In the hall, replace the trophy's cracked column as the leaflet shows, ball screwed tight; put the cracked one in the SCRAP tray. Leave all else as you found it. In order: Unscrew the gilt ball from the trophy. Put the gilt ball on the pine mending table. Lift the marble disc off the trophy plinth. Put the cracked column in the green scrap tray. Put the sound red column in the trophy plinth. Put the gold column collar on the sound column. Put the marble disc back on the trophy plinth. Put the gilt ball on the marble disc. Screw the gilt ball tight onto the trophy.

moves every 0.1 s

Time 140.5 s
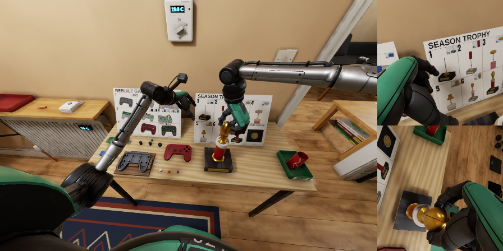C544 R541590340469593518584536459041t516517624i524573625m506574625r490543556l478542551e587523280 L504588364559581494490500401059t515504624i515404625m506456574r490460566l479461559e427594284

R501499501500499500500t501506499i500497499m500497499
R501498501t500499500i500501500m500501500
R501498501500498500500t500499500i500501500m500501500
R501499501500495500500t500498500i500502500m500501500
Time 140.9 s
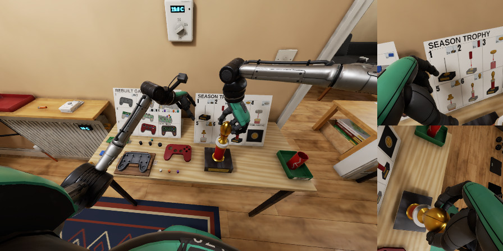C544 R541589340469593517585536461045t515516624i524575625m506576625r490543556l478542551e587523280 L504588364559581494490500401059t515504624i515404625m506456574r490460566l479461559e427594284

R501500502500479501500t500498500i500502500m500501500
R501501503500457501500t500496500i500504500m500503500
R500502504500442501500t500497500i500505500m500505500r500498504l501498503e511496493
R499502504501438501500t500499500l500499503e514497491
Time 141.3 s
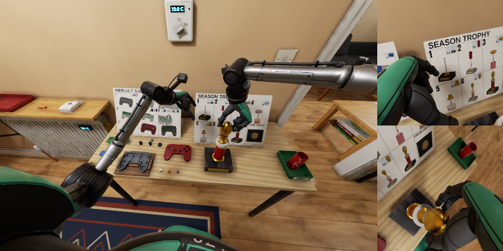C544 R541589341464593495592536516053t515512624i524579625m506580626r490542558l478541553e590522278 L504588364559581494490500401059t515504624i515404625m506456574r490460566l479461559e427594284

R498501504501437501500m500502500r500498507l501498505e515498490
R497501504501437501500r500500504l500499503e514501491
R496502503500437501500r500500504l500500503e512502492
R495502502500437501500l500500502e510505494
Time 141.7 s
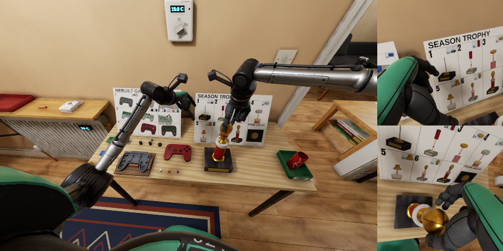C544 R540590342478593472555536575054t515512624i524580625m506581626r490541563l478540557e595523275 L504588364559581494490500401059t515504624i515404625m506456574r490460566l479461559e427594284

R494501501501437501500r500500502e509509496
R494501500501437502500r500500502l501500501e507510497
R495501499501437502500l501500501e504510499
R495501498501437502500r500499501e501511501
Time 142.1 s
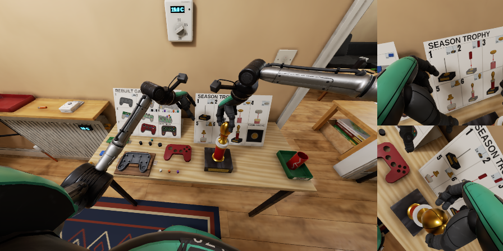C544 R539590342508593465477536590054t515512624i524580625m506581626r490541565l479540559e597527274 L504588364559581494490500401059t515504624i515404625m506456574r490460566l479461559e427594284

R496501497501437501500l500499501e498512503
R496501496500437501500e494514506
R498501495500437501500e491513508
R498503495500437501500e489511508
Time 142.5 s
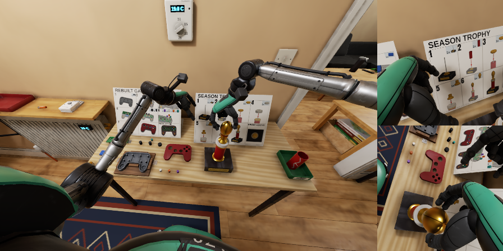C545 R539590340534593487412536531053t515513624i524580625m506581626r490540566l478539560e595532277 L504588364559581494490500401059t515504624i515404625m506456574r490460566l479461559e427594284

R500500496501437502500e488506508
R501501495501437501500e487504508
R502502494501437501500e487504508
R503501496500437501500e486501508
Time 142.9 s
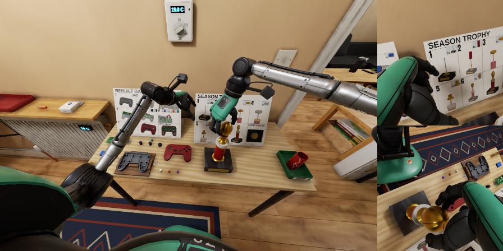C544 R539590340531593518420536452053t515513624i524580625m506581626r490540566l478539560e591535280 L504588364559581494490500401059t515504624i515404625m506456574r490460566l479461559e427594284

R504502497500437500500e487500507
R505502498500437500500e489499506
R505501498501437500500e492495504
R505502499501437500500e495494502
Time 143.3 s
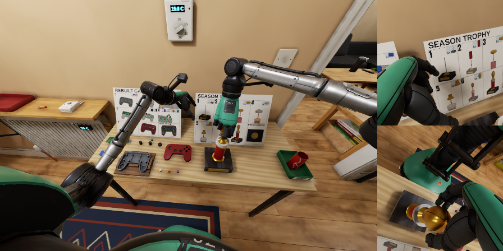C545 R540590339510593535476536410053t515513624i524580625m506581626r490540566l478539560e587535282 L504588364559581494490500401059t515504624i515404625m506456574r490460566l479461559e428594284

R505501500501437500500e498494501
R505503501500438500500e500495500
R504502502500455500500e502496499
R502500501500478500500e500494500
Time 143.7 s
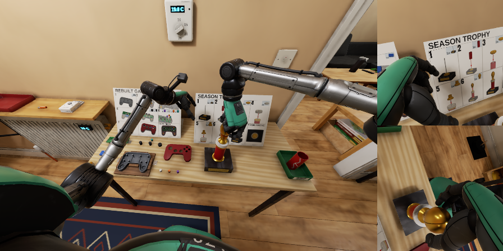C544 R541590340481593531550536422053t515513624i524580625m506581626r490540566l478539560e587533282 L504588364559581494490500401059t515504624i515404625m506456574r490460566l479461559e427594284

R500502500
hold
hold
R498501499500504500500t500504500i500496500m500496500
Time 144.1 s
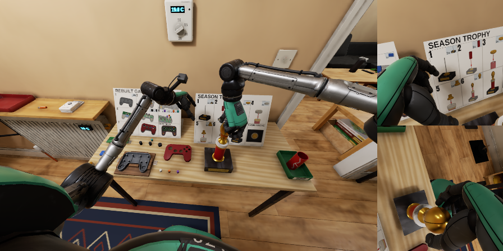C544 R541591340481593531552536422053t515513624i524580625m506581626r490540566l478539560e587533282 L504588364559581494490500401059t515504624i515404625m506456574r490460566l479461559e428594284

R496501498500510500500t500510500i500490500m500490500
R495501498500529499500t500512500i500488500m500488500
R495501499499548499500t500511500i500494500m500488500
R494501501499560500500t500504499i499498499m500498499e498504501
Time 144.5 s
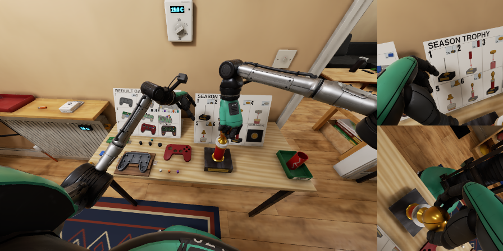C544 R539591339498593536510536407042t515518625i525575626m506574627r490540566l478539560e585534283 L504588364559581494490500401059t515504624i515404625m506456574r490460566l479461559e427594284

R494501502500563500500t501510498i498496499m500497498r500500497l501501498e502502499
R495501503500563499500t501514496i498493498m500494496e505501498
R495500503500563500500t500513497r500500497l501501497e508501497
R496500504500563500500t500514497i499489498m500491497r500500497e511500495
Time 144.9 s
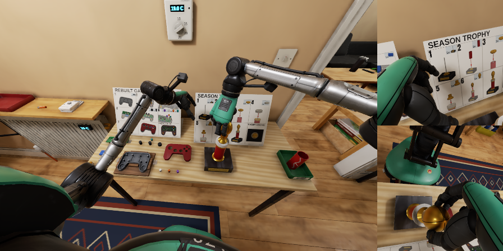C545 R539590340526593525435536433041t516519624i524575625m506574625r490540563l479540557e586535282 L504588364559581494490500401059t515504624i515404625m506456574r490460566l479461559e427594284

R497500504500563500500l500500498e514497492
R498500505500563500500t499515498r500500497l500500498e515495491
R499500505500563499500e515494491
R500500505500563499500i498491499m500493499r500501497l500501498e516492489
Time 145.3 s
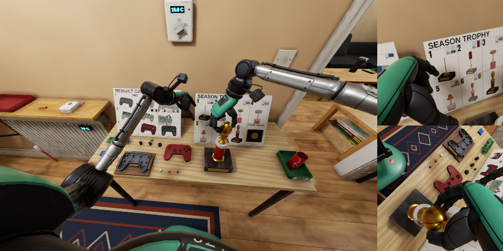C544 R539591341536593496407536507041t516518625i525574625m506573625r490540560l479540554e592534279 L504588364559581494490500401059t515504624i515404625m506456574r490460566l479461559e427594284

R501500505500563499500e515490489
R502500505500563499500i498493499r500501498l500501498e512485490
R503501504500563499500
R504501503500563499500t501517497r500501498l500501498
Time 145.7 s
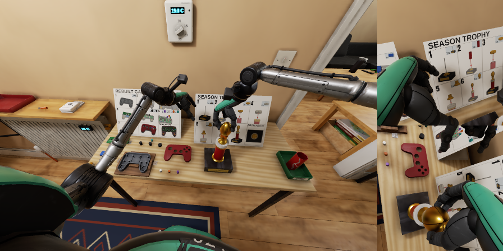C544 R539592341519593470446536576041t515517625i524573626m507573625r490541557l478541552e597531275 L504589364559581494490500401059t515504624i515404625m506456574r490460566l479461559e427594284

R505501502500563499500
R505501501499563499500e500485499
R505502500499563498500r500502499e495484501
R505502499499564498500e492488504
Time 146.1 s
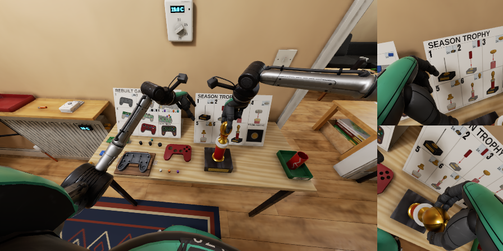C544 R540591341489593466523535591041t514517625i524573625m506573625r490543556l478542551e598525274 L504588364559581494490500401059t515504624i515404625m506456574r490460566l479461559e427594284

R504501498499564498500e489490506
R504502497499563498500e487493508
R503502496498563498500t504517497e484495510
R502502495498563498500e485497509
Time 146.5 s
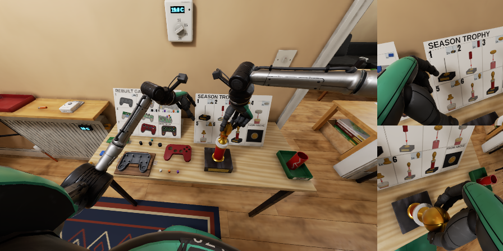C544 R540591340466593487584536540041t514517625i524573625m506573625r490543556l478542551e594523276 L504588364559581494490500401059t515504624i515404625m506456574r490460566l479461559e427594284

R501502495498563499500e483500511
R499501495498563499500e484502510
R498501496498559499500e485502509
R499502497498539499500
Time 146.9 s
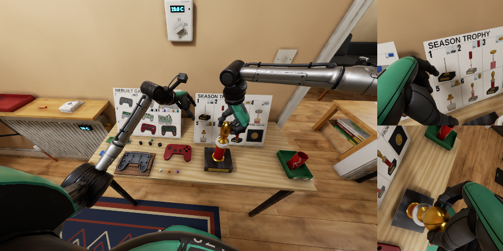C544 R540591340466593514589536472041t515518625i524574625m506574626r490543556l478542551e588523280 L504588364559581494490500401059t515504624i515404625m506456574r490460566l479461559e427594284

hold
R500502500499503500500
hold
hold
R500502500500499500500t502508499i499496499m500496499
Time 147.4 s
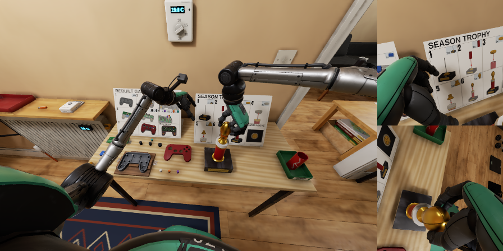C544 R540591340469593517584536459041t515518625i524574626m506574626r490543556l478542551e587524281 L504589364559581494490500401059t515504624i515404625m506456574r490460566l479461559e427594284

R500502500500498500500t500501500i500500501m500499500
R500502500500497500500t500499500i500501500m500501500
R501502501500492500500t500499500i500502500m500502500
R501501502500473501500t500498500i500502500m500503500
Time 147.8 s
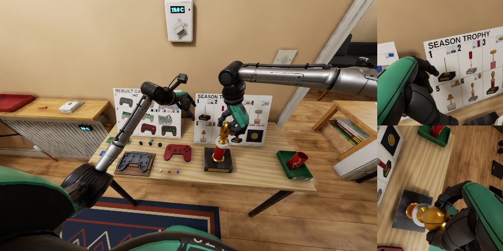C544 R540591340467593515587536467045t515516625i524576626m506576626r490543556l478542551e587524280 L504589364559581494490500401059t515504624i515404625m506456574r490460566l479461559e428594284

R501501503500452501500t500498500i500503500m500503500e511496493
R501501504500440501500t500495500i500505500m500505500r500498504l501498502
R501501504501437501500t500497500l500499503e514497491
R500501504501437501500r500498507l501498506e516498489
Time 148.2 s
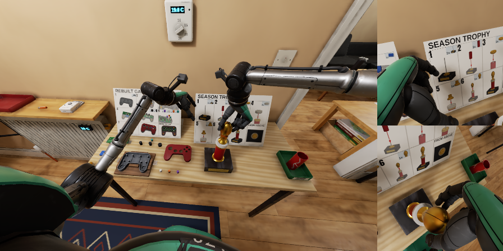C544 R540591340466593489588536532053t515512625i524580626m506580626r490542559l478541553e592523277 L504589364559581494490500401059t515504624i515404625m506456574r490460566l479461559e427594284

R498500504501437501500t500501500r500500504l500499504e513499491
R497500504500437501500r500500504e513505492
R496500503501437501500l500500502e510506494
R496501502501437501500r500500502e508507495
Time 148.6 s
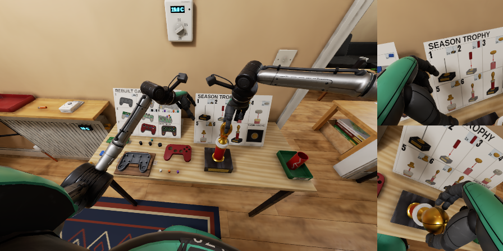C544 R540591341491593466522536591053t515513625i524581626m506581626r490541564l478540558e597524274 L504588364559581494490500401059t515504624i515404625m506456574r490460566l479461559e427594284

R495502500501437501500r500500502e505510498
R495500500500437502500l501500501e502510500
R495500500500437502500r500499501
R495501498501437502500
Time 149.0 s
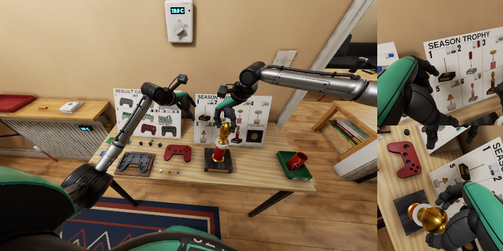C544 R539592341521593470444536575053t515513625i524581626m506581626r490541566l479539559e597530275 L504589364559581494490500401059t515504624i515404625m506456574r490460566l479461559e427594284

R496502497501437502500l500500501
R497500496501437501500e490509508
R498500496501437501500e486506511
R499500496501436501500e486504509
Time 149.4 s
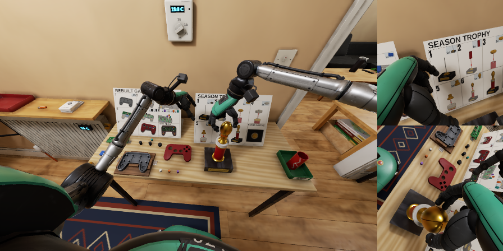C544 R539591341536593497407536505053t515513625i524581626m506581626r490540566l479539560e594533278 L504588364559581494490500401059t515504624i515404625m506456574r490460566l479461559e427594284

R500501496500436501500e484506510
R501501495501437501500e485502509
R502503495500437501500e486501508
R503500496501437500500e488498506
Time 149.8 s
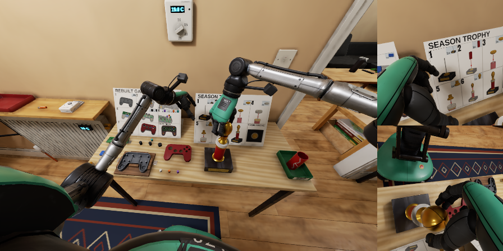C544 R539591340525593526437536431053t515513625i524581626m506581626r490540566l479539560e588535281 L504588364559581494490500401059t515504624i515404625m506456574r490460566l479461559e427594284

R503502497501437500500e490497505
R504501498501437500500
R505502499500437500500
R505501500500438500500e499494500
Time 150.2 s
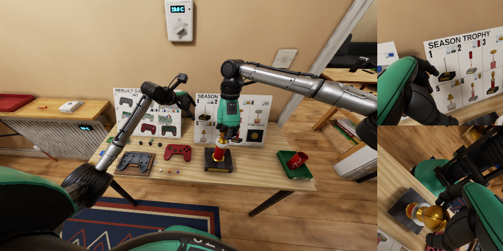C544 R539591340496593536513536408053t515513625i524581626m506581626r490540566l479539560e586535282 L504588364559581494490500401059t515504624i515404625m506456574r490460566l479461559e428594284

R505501500500442500500e502492499
R503501500500461500500e503494498
hold
hold
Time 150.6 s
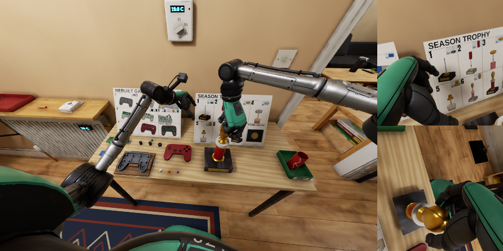C544 R540591339481593530552536423053t515513625i524581626m506581626r490540566l479539560e586533282 L504588364559581494490500401059t515504624i515404625m506456574r490460566l479461559e427594284

hold
hold
R500501500500503500500t500505500i500494500m500494500
R500500500500509500500t500511500i500489500m500488500
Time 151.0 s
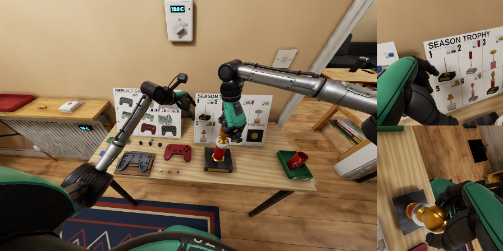C544 R540591339482593531550536421048t515515625i524578626m506578626r490540566l479539560e586533282 L504588364559581494490500401059t515504624i515404625m506456574r490460566l479461559e427594284

R498501499500529499500t500512500i500487500m500487500
R496501500500549499500t500504499i500496499m500497499e497501501
R495501501500560499500t502505499i499497499m500497498l500500499
R495500502500563500500t502512497i498495498m500495497r500500497l500500497
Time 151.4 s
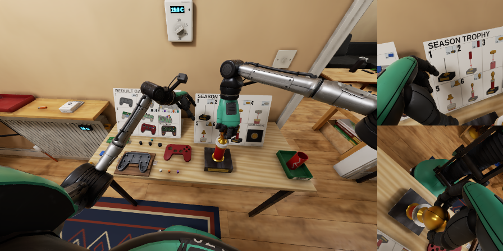C544 R539591340506593536491536407042t515518625i525576626m506575626r490540566l479540559e585535283 L504588364559581494490500401059t515504624i515404625m506456574r490460566l479461559e427594284

R495500503500563500500t502514497i498492498m500491497e506503497
R496500503500563500500i498491498r500500497l501500497e508500497
R497500504500563500500r500500497l501501498e510498496
R497500504500563500500l501501498e514497492
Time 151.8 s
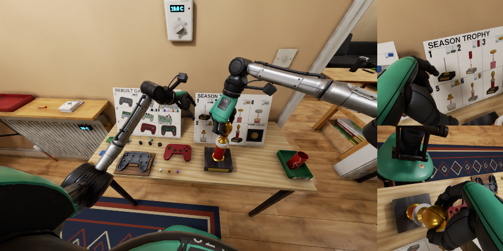C544 R539591340529593522429536440041t516519624i524576625m507575625r490540562l479540556e588535281 L504588364559581494490500401059t515504624i515404625m506456574r490460566l479461559e427594284

R498500505500562500500t499513498i499491499m499492498r500500497l500500498e515495491
R499500505500562499500e515494491
R500500505499563499500r500500497l500500498e515492490
R501500505500563499500e514489490
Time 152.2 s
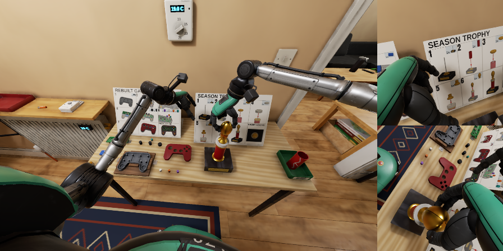C544 R539591341534593488410536526041t516518625i524574626m506573625r491540559l479540553e594534278 L504588364559581494490500401059t515504624i515404625m506456574r490460566l479461559e427594284

R502500505500563499500e513485489
R503501504500563499500t499515497m500495498r499501499l500501498
R504501503500564499500
R505501502500563498500
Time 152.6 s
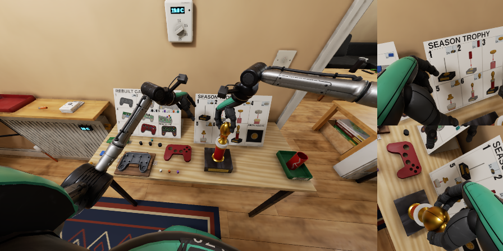C544 R540592341512593467463535586041t514517625i524574626m506573625r490541557l478541551e598530275 L504589364559581494490500401059t515504624i515404625m506456574r490460566l479461559e427594284

R506501501500563498500t501515497i499494499m500495499r500501499l500501499e501485498
R506501500499563498500e495484501
R505501499499564498500e493488503
R505501498499564498500t502515497r500502499e490489505
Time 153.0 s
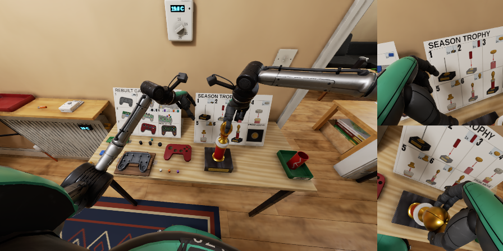C544 R540591341482593469542536584041t513517624i524574626m506573625r490542556l478542551e597524274 L504588364559581494490500401059t515504624i515404625m506456574r490460566l479461559e428594284

R505501497499563498500e487493508
R504501496498563498500e485494509
R503501496498563498500e484497510
R502501495498563498500t503515498e483497510
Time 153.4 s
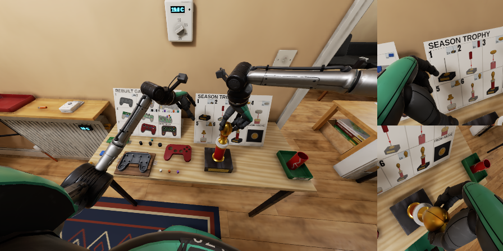C544 R540591340464593494591536522041t513518624i524574626m506574625r490543556l478542550e593523277 L504588364559581494490500401059t515504624i515404625m506456574r490460566l479461559e428594284

R500501495499563499500
R500501496499559499500
R500501497498539499500
Rt504515498
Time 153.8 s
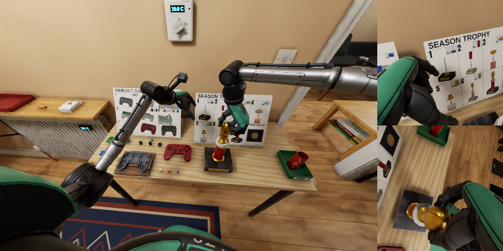C544 R540591340468593517584536460041t513518624i524574626m506574625r490543556l478542550e588524280 L504588364559581494490500401059t515504624i515404625m506456574r490460566l479461559e428594284

R501501499499503500500
hold
hold
R501501500499499500500t502508499i499497499m500497499
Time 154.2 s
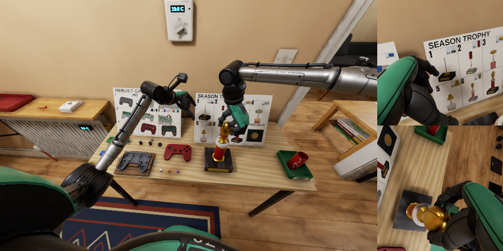C544 R540591340468593517584536460041t514518625i524574626m506574625r490543556l478542550e587524280 L504588364559581494490500401059t515504624i515404625m506456574r490460566l479461559e428594284

R501501500500498500500t499500500i500501500m500501500
R501501500500497500500t500499500
R501501500500492500500t500499500i500502500m500502500
R501501502500473501500t500499500i500502500m500502500e505494496
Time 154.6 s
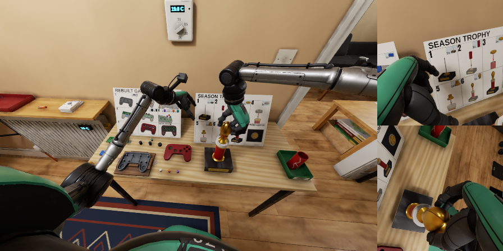C544 R540591340467593514588536468045t514515625i524576625m506576625r490543556l478542550e588524280 L504588364559581494490500401059t515504624i515404625m506456574r490460566l479461559e427594284

R501501503500452501500t500498500i500503500m500503500
R502501504501440501500t500496500i500505500m500505500r500498504l500498503
R500502503500437501500t500497500l500499503e515498490
R499501504501437501500t501499500r500498507l501498506
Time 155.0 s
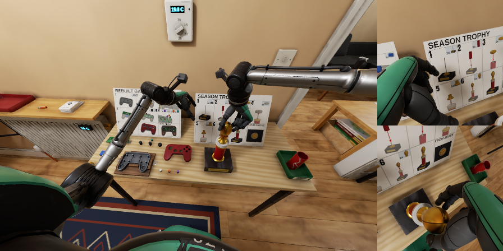C544 R541591340465593489587536533053t514512625i524580625m506580625r490541559l478541553e592523277 L504588364559581494490500401059t515504624i515404625m506456574r490460566l479461559e427594284

R498501504501437501500l501499503
R497500504501437501500l500500502e512502492
R496500503501437501500r500500502l500500502
R496500502501437501500r500500502
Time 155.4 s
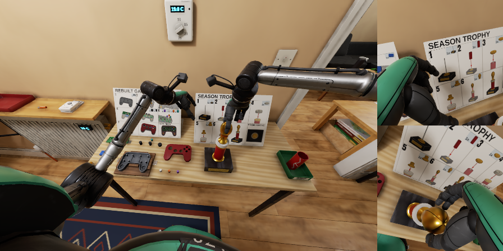C544 R540591341491593465521536591054t515512625i524581625m506581625r490540564l478540557e597524274 L504588364559581494490500401059t515504624i515404625m506456574r490460566l479461559e427594284

R495501500501437501500r500500502e505509498
R495501500501437502500l500500502
R495500500501437502500r500500501
R496501498500437501500
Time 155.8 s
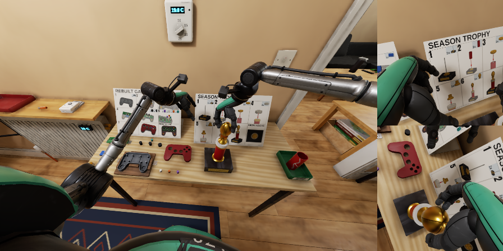C544 R540591341521593471443536574054t515513625i524581625m506581625r490540566l478540559e598530274 L504589364559581494490500401059t515504624i515404625m506456574r490460566l479461559e427594284

R496500497501437501500l501499501e491509508
R497501497501437501500e489509509
R497501496501437501500
R498501495500437501500e485507510
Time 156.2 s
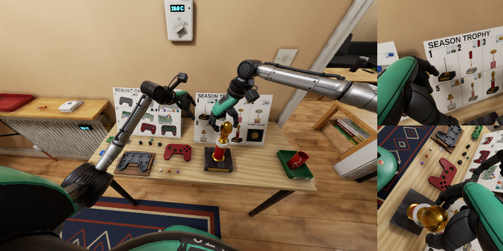C545 R539591340536593497407536504054t515513625i524581625m506581625r490540566l479539560e594534278 L504588364559581494490500401059t515504624i515404625m506456574r490460566l479461559e428594284

R500500496500437501500e484502509
R501500496500437501500e484501509
R502502495501437501500e486501509
R502502496501437501500e489500506
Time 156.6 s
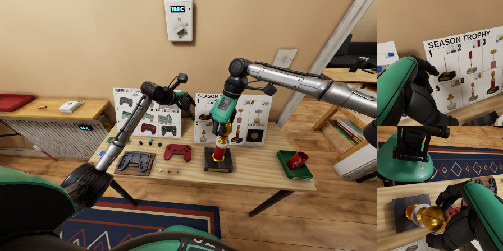C544 R539591340525593526437536431054t515513625i524581625m506581625r490540566l479539560e588535281 L504588364559581494490500401059t515504624i515404625m506456574r490460566l479461559e428594284

R504501497501437500500e490498506
R504501498500437500500e491494504
R505502498500437500500e495493502
R505500500501437500500e499491500
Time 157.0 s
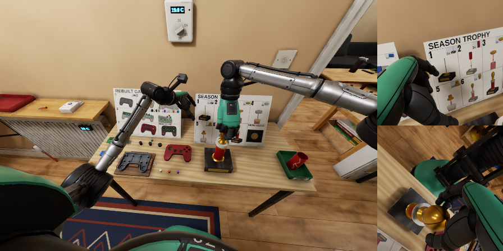C544 R540591340496593536513536408054t515513625i524581625m506581625r490540566l479539560e586535282 L504589364559581494490500401059t515504624i515404625m506456574r490460566l479461559e428594284

R505502500501442500500e503496499
R503501500500462500500e502495499
hold
R500500500500497500500
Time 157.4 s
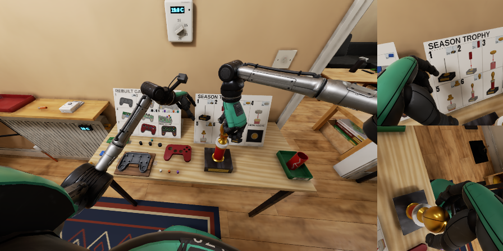C544 R540591339481593531552536423054t515513625i524581625m506581625r490540566l479539560e586533282 L504588364559581494490500401059t515504624i515404625m506456574r490460566l479461559e427594284

hold
hold
R499501500500503500500t500505500i500494500m500495500
R499501501500510500500t500511500i500489500m500489500
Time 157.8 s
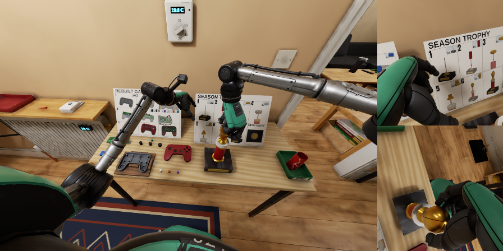C544 R540592340482593531550536422048t515515625i524578626m506578625r490540566l479539560e586533282 L504589364559581494490500401059t515504624i515404625m506456574r490460566l479461559e427594284

R497501500500529499500t500511500i500488500m500488500
R496501500500549499500i500497500
R495501501500560500500t501505499i499498499m500498499l500500499e499503501
R495501502500563500500t502510498i498495499m500496498r500500497l500500498
